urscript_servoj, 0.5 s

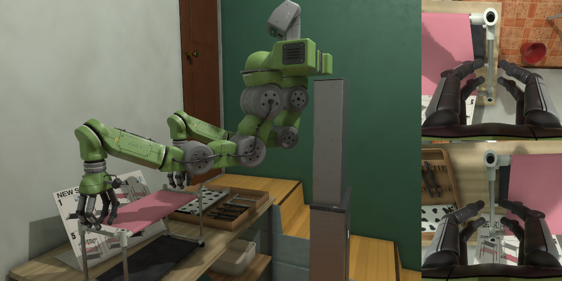R joints -45 14 63 38 116 152 72, 438 163 1031, 0 0 -100, 1 100 0, 28, tips 18 -20 146, 18 24 146, -18 24 146, -18 -21 147. L joints 47 21 54 38 61 -150 -76, 441 587 1029, 0 0 -100, 1 100 0, 25, tips 19 20 146, 18 -21 147, -18 -21 147, -18 19 146. Torso joints 771. Base. Camera -255 1183 1373, 47 -87 -14, -88 -47 -3
servoj([-0.7901, 0.2410, 1.0933, 0.6657, 2.0302, 2.6535, 1.2574]) # right
rq_move(199) # right
set_thumb([0.018, -0.020, 0.146]) # right
set_index([0.018, 0.024, 0.146]) # right
set_middle([-0.018, 0.024, 0.146]) # right
set_ring([-0.018, -0.021, 0.147]) # right
servoj([0.8221, 0.3699, 0.9462, 0.6685, 1.0702, -2.6099, -1.3327]) # left
rq_move(204) # left
set_thumb([0.019, 0.020, 0.146]) # left
set_index([0.018, -0.021, 0.147]) # left
set_middle([-0.018, -0.021, 0.147]) # left
set_ring([-0.018, 0.019, 0.146]) # left
set_torso([0.771])
set_base([0.000, 0.000, 0.0000])

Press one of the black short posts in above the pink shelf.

servoj([-0.7899, 0.2515, 1.1133, 0.6441, 2.0057, 2.6818, 1.2327]) # right
rq_move(207) # right
set_index([0.018, 0.020, 0.146]) # right
set_middle([-0.018, 0.020, 0.146]) # right
set_ring([-0.018, -0.020, 0.147]) # right
servoj([0.8212, 0.3750, 0.9938, 0.6130, 1.0712, -2.6098, -1.3312]) # left
rq_move(206) # left
set_middle([-0.018, -0.020, 0.147]) # left
set_ring([-0.018, 0.019, 0.147]) # left
set_torso([0.774])
set_base([0.000, 0.000, 0.0002])
